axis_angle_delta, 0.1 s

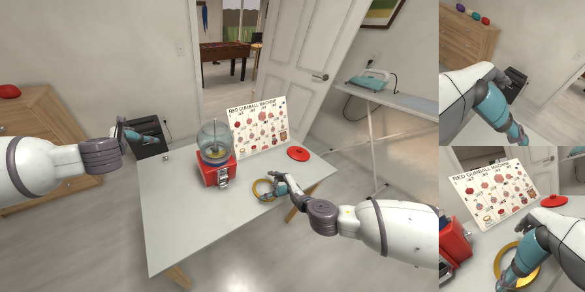R 625 -225 784, 40 65 -64, 88 -46 9, 86, tips 21 -14 152, 23 130 153, 7 56 100. L 721 328 999, 74 -35 -57, -43 -91 0, 119, tips 22 14 152, 30 -130 153, 5 -131 154. Base. Head 0 41. Camera 227 0 1377, 75 0 -66, 0 -100 0

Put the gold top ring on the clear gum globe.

right position: 0.1 0.0 0.0; gripper: 8.4; thumb: 0.0 0.3 0.1; index: -0.1 -0.1 0.0; middle: 0.1 -0.1 -0.7
left position: 0.0 0.0 0.0; thumb: 0.0 0.0 0.0; middle: 0.0 0.0 0.0
base: 0.0 0.0 0.0
head: 0.1 0.0
